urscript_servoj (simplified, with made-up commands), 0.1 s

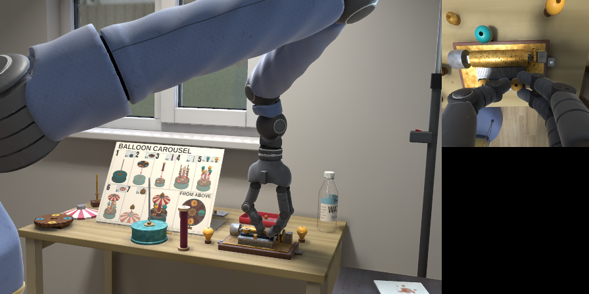R joints 124 44 -138 104 -62 17 -126, 765 -373 69, 1 1 -100, 1 -100 -1, 9, tips 0 -19 176, 15 12 178, -15 14 178. Torso joints 454. Camera -419 -803 446, 89 43 -14, 43 -90 2
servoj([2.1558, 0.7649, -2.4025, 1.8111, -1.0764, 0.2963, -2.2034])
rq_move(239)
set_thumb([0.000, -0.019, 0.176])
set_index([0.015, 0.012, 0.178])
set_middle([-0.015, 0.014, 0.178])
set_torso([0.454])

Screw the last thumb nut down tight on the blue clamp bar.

servoj([2.1259, 0.7809, -2.3536, 1.7995, -1.1157, 0.2881, -1.8095])
rq_move(255)
set_thumb([0.000, -0.011, 0.173])
set_index([0.015, 0.004, 0.175])
set_middle([-0.015, 0.007, 0.175])
set_torso([0.455])
